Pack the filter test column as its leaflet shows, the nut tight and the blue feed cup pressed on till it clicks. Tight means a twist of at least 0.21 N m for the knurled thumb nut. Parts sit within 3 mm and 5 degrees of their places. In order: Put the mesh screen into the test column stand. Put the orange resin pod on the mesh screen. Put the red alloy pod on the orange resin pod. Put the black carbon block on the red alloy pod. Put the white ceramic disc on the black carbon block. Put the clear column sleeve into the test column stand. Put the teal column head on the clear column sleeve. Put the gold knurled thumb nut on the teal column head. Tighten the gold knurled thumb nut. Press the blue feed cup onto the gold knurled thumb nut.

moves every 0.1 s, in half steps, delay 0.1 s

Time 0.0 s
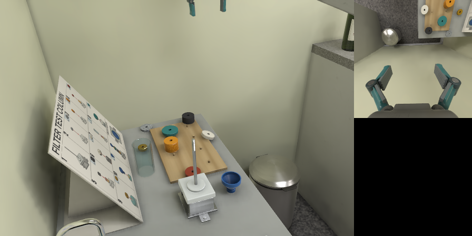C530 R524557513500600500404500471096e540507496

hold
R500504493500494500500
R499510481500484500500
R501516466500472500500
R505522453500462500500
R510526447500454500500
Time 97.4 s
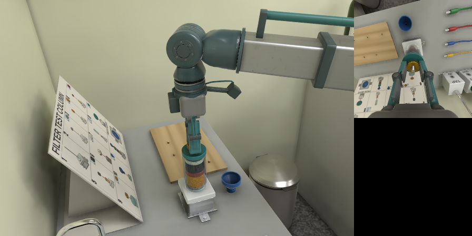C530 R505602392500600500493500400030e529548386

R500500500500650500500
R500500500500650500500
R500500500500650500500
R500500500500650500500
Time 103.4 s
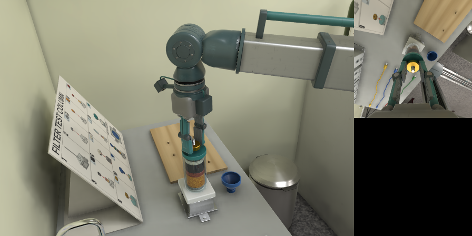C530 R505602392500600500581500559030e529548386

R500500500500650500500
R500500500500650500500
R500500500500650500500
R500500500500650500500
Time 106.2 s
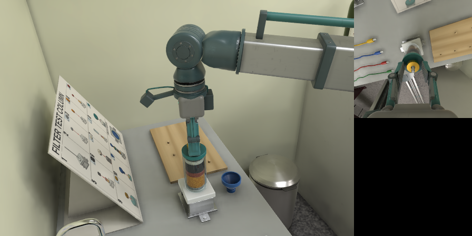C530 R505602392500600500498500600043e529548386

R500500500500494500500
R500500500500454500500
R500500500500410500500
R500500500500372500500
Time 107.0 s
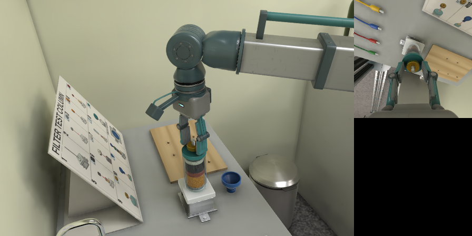C530 R505602392500600500421500562043e529548386

R500500500500350500500
R500500500500350500500
R500500500500350500500
R500500500500350500500
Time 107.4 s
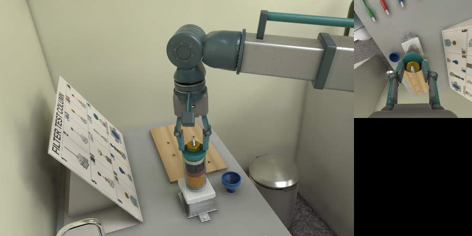C530 R505602392500600500401500483043e529548386

R500500500500352500500
R500500500500352500500
R500500500500350500500
R500500500500350500500
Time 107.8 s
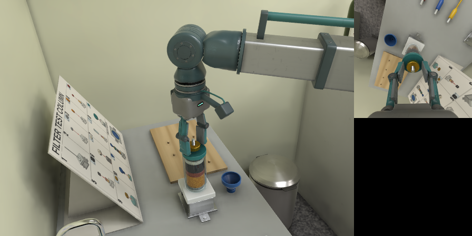C530 R505602392500600500445500416043e529548386

R500500500500350500500
R500500500502350499500
R500500500502350499500
R500500500500350500500
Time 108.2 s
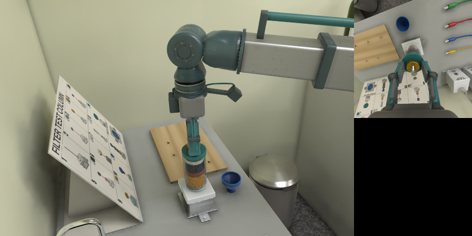C530 R505602392500600500525500403043e529548386

R500500500500350500500
R500500500500350500500
R500500500500350500500
R500500500500350500500
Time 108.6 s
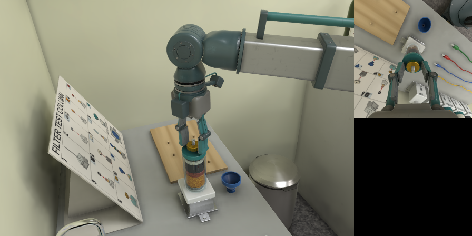C530 R505602392500600500588500453043e529548386

R500500500500350500500
R500500500500350500500
R500500500500352500500
R500500500500352500500
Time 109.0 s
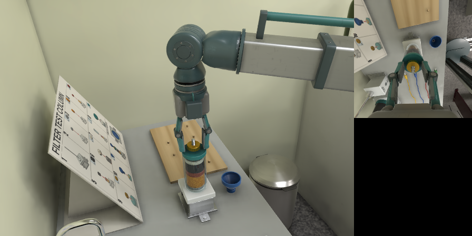C530 R505602392500600500594500533043e529548386

R500500500500358500500
R500500500500396500500
R500500500500440500500
hold
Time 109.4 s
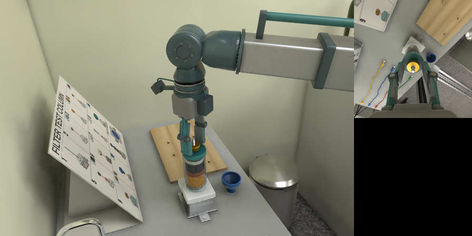C530 R505602392500600500550500587043e529548386

R500500500500494500460
R500500500500500500460
R500500500500500500460
hold
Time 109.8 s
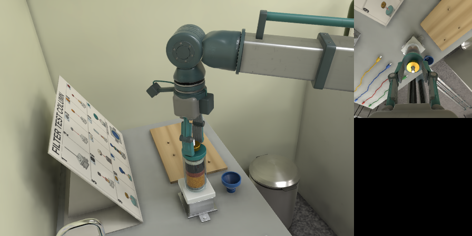C530 R505602392500600500545500589040e529548386

R500500500500500500464
hold
hold
hold
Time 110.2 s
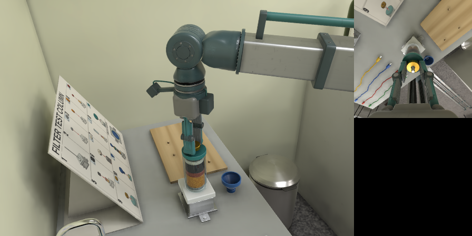C530 R505602392500600500545500590030e529548386

R500500500500544500500
R500500500500588500500
R500500500500624500500
R500500500500636500500
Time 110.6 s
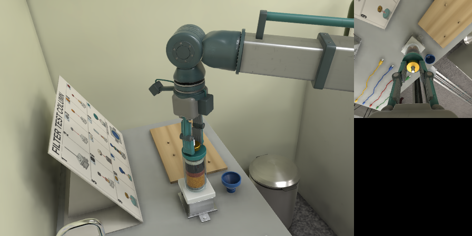C530 R505602392500600500567500575030e529548386

R500500500500640500500
R500500500500640500500
R500500500500642500500
R500500500500642500500
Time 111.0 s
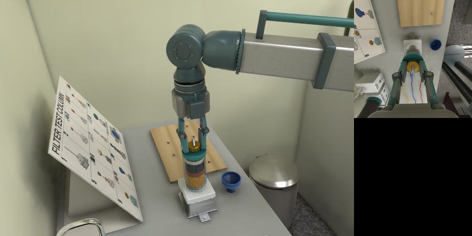C530 R505602392500600500600500508030e529548386

R500500500500642500500
R500500500500642500500
R500500500500640500500
R500500500500640500500
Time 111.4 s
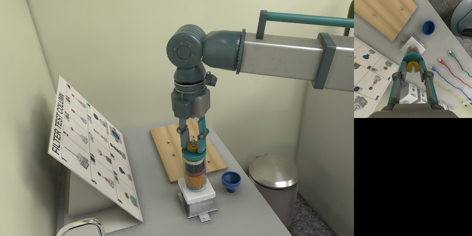C530 R505602392500600500576500435030e529548386

R500500500500642500500
R500500500500642500500
R500500500500642500500
R500500500500642500500
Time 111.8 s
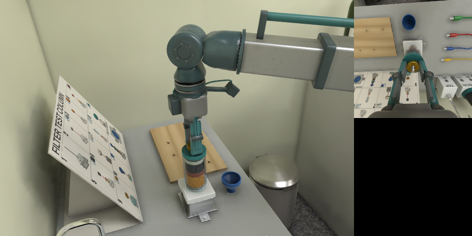C530 R505602392500600500508500400030e529548386

R500500500500642500500
R500500500500640500500
R500500500500628500500
R500500500500618500500
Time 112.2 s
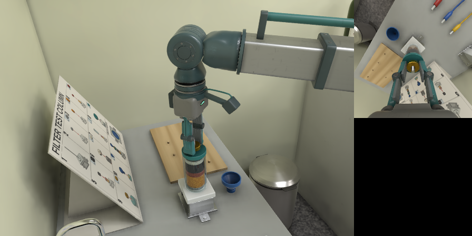C530 R505602392500600500436500423030e529548386

R500500500500608500500
R500500500500604500500
R500500500500604500500
R500500500500604500500
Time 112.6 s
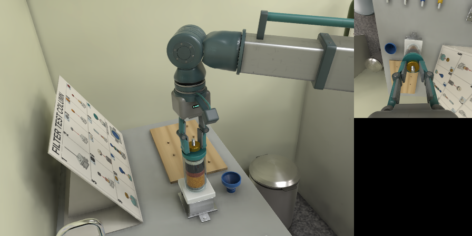C530 R505602392500600500404500472030e529548386

R500500500500604500500
R500500500500604500500
R500500500500604500500
R500500500500598500500
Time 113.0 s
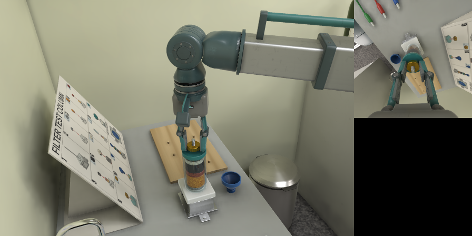C530 R505602392500600500404500528031e529548386

R500500500500572500500
hold
hold
hold
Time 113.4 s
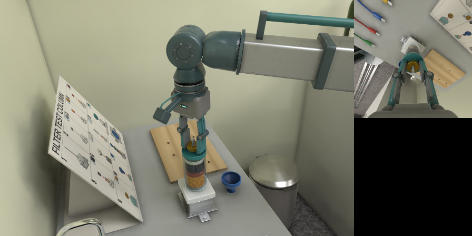C530 R505602392500600500421500561030e529548386

hold
hold
R500500500500502500522
hold
hold
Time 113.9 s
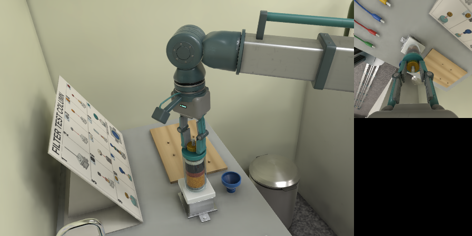C530 R505602392500600500422500562032e529548386

hold
hold
hold
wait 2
R516484516500492500503
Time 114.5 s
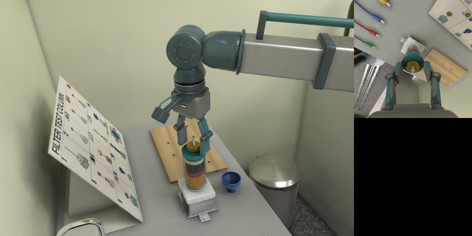C530 R505602392500600500422500562052e529548386

R535468530500482500506
R558466543500474500500
R573480545500470500510
R583514538500468500500
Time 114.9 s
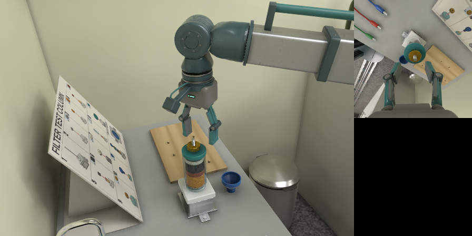C530 R512598397500600500415500553062e536545390

R585546530500466500504
R576582519500464500500
R561606512500462500504
R543620507500462500500
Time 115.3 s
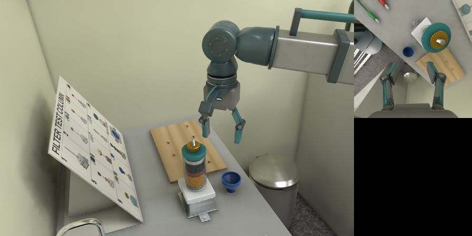C530 R525608401500600500407500536071e548554393

R529620504500462500500
R517600500500468500500
R509576499500476500500
R503544501
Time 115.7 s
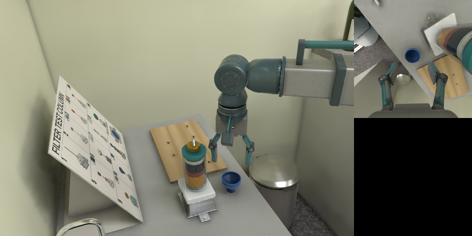C530 R528626401500600500402500517071e552568393

R500522500
hold
hold
hold
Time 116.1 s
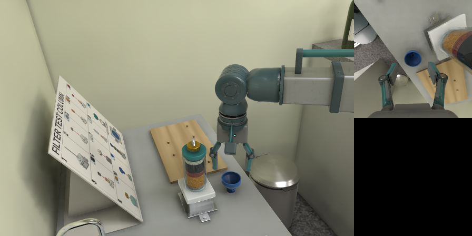C530 R528628401500600500401500515071e552570393

R500520500
R500538500
R500554500
R500556500
R501546502
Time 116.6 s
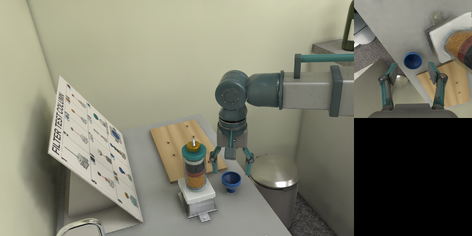C530 R528634401500600500401500515071e552576393

R501532502
R500518500
hold
hold
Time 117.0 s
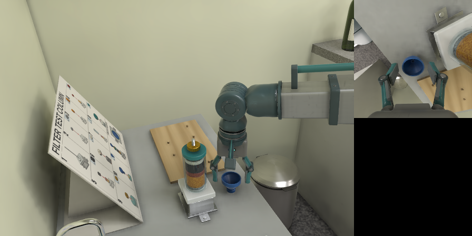C530 R529639401500600500401500515071e552580394

R500500500500500500468
hold
hold
hold
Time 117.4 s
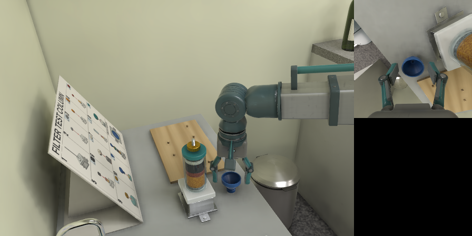C530 R529639401500600500401500515063e552580394

hold
hold
hold
hold
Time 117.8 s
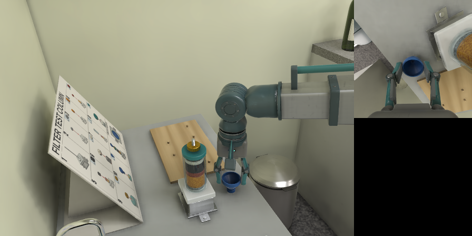C530 R529639401500600500401500515049e552579394

hold
hold
R500476500
R500448500500496500500
R497416499500484500500
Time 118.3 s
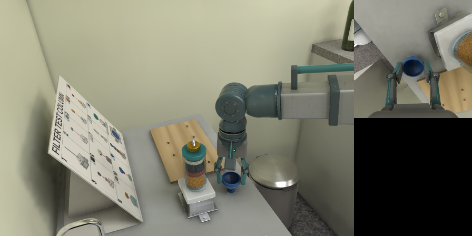C530 R528638401500600500401500515049e552577394

R496400498500468500500
R492392496500456500500
R488390493500452500500
R486390493500450500500
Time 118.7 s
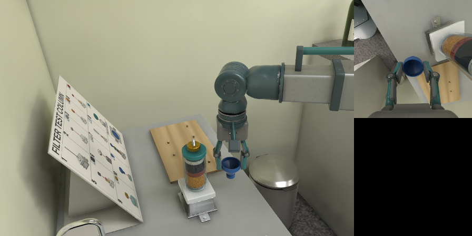C530 R528622401500600500400500498049e552563393

R480390492500448500500
R476392490500448500500
R471394488499448498500
R466396485501448497500
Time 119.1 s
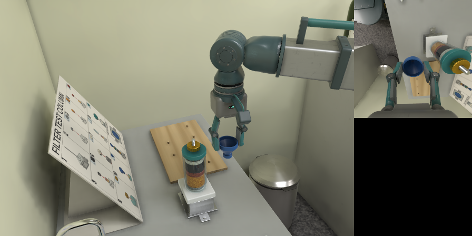C530 R525604400499600500404499471049e548549392

R457400483499448498500
R447406478500448500500
R437418475500450500500
R427442470500452500500
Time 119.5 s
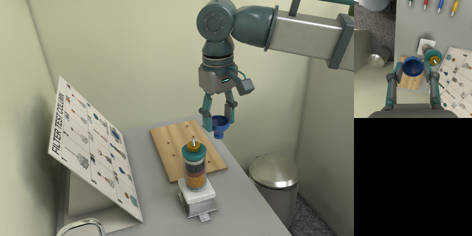C530 R518589397500600500417500445049e540535390

R426466468500456500500
R439494474500466500500
R459510482500478500500
R480514492500488500500
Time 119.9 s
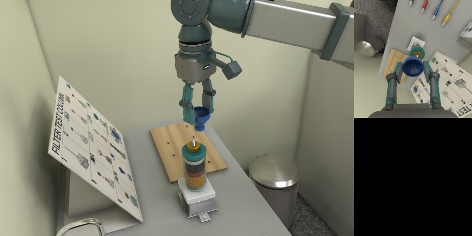C530 R507583392500600500432500427049e530532387

R491510497
hold
hold
hold
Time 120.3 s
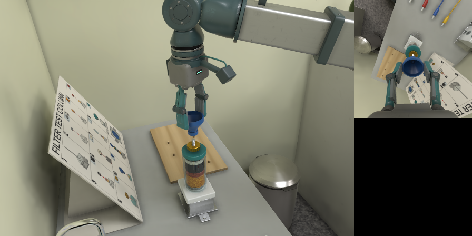C530 R505585392500600500434500425050e528533386

R500508500
R501516502
R503522501
R501522502
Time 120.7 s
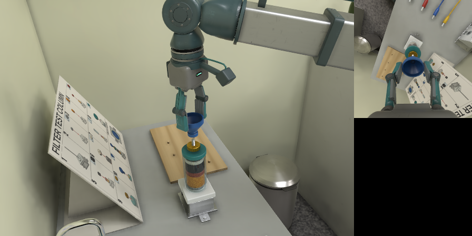C530 R505587392500600500434500425051e529535386

R500520500
R500518500
hold
hold
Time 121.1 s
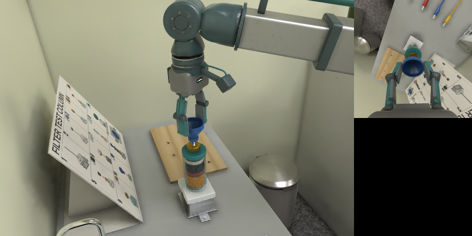C530 R505590392500600500434500425051e529537386

R500502500
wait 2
R500506500
R500510500
R500516500
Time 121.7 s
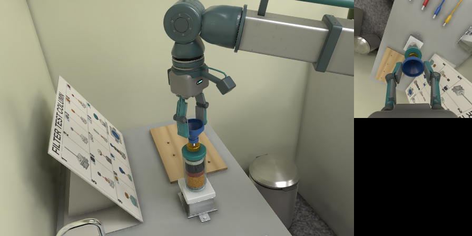C530 R505591392500600500434500425051e529538386

R500516500
R500520500
R500524500
R500524500
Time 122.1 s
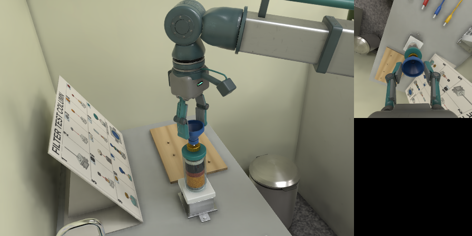C530 R505591392500600500434500425051e529539386

hold
hold
R500514500
R500506500
R500500500
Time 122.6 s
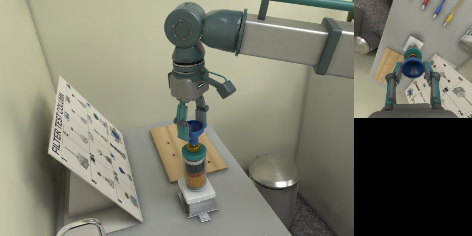C530 R505592392500600500434500424051e529539386

R500498500
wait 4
R500494500
R500492500
hold
hold
R500492500500500500525
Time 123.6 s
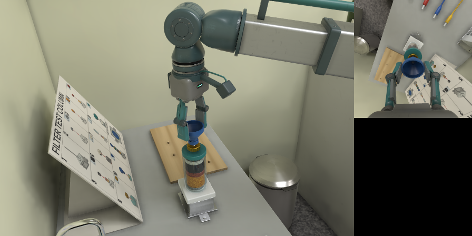C530 R505592392500600500434500425051e529539386

hold
hold
hold
hold
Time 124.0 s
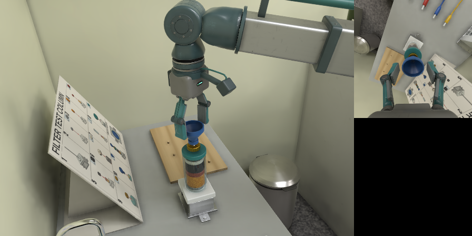C530 R505591392500600500434500425076e529538386

hold
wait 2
R507474503500500500504
R516444506500500500511
R537414512
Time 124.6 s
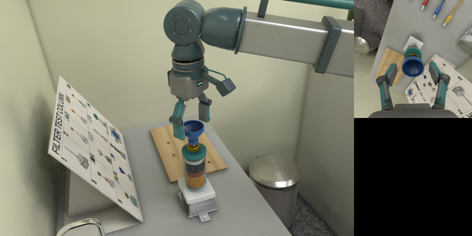C530 R505589392500600500434500425077e529536387

R560404518500500500512
R582408525
R594420529500500500505
R590444526
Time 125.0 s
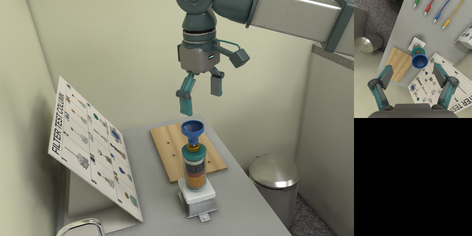C530 R515575395500600500434500425094e540523389

R575466522
R549484515
hold
hold
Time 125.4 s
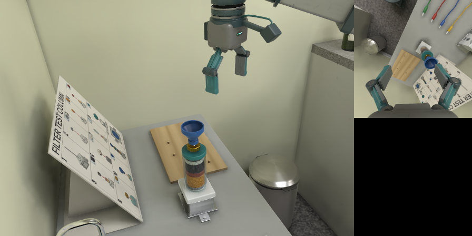C530 R526569398500600500434500425096e549520391

hold
hold
hold
hold
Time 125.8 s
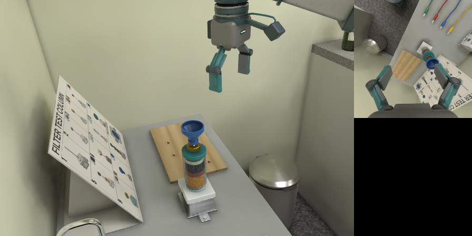C530 R527568398500600500434500425096e549520391

hold
hold
hold
hold
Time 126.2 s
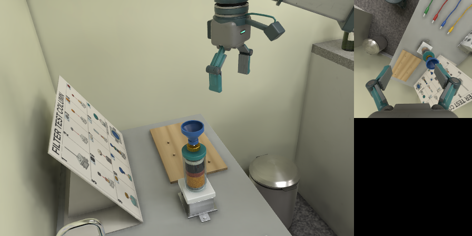C530 R527569398500600500434500425096e549520391

done
